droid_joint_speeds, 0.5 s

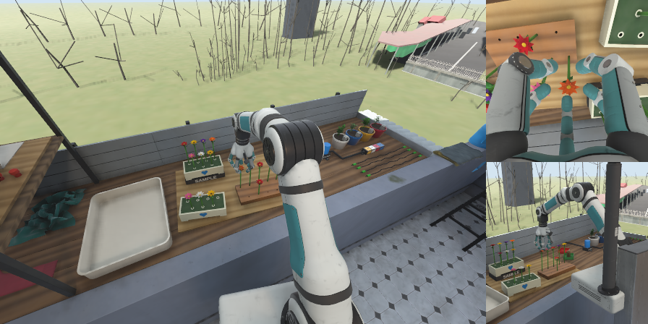R joints -6 37 79 0 64 -31, 681 66 237, 0 0 -100, 80 60 0, 50, tips 0 -33 147, 31 -10 146, 20 26 146, -20 27 147, -32 -11 147. Torso joints 831. Base. Camera 26 174 864, 73 -12 -67, -16 -99 0

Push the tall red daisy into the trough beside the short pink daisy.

[0.28, 0.25, -0.38, 0.01, 0.14, -0.49, 0.68, 0.000, 0.000, 0.000, 0.000, 0.000, 0.000, 0.000, 0.000, 0.000, 0.000, 0.000, 0.000, 0.000, 0.000, 0.000, 0.000, 0.000, 0.000, 0.000]
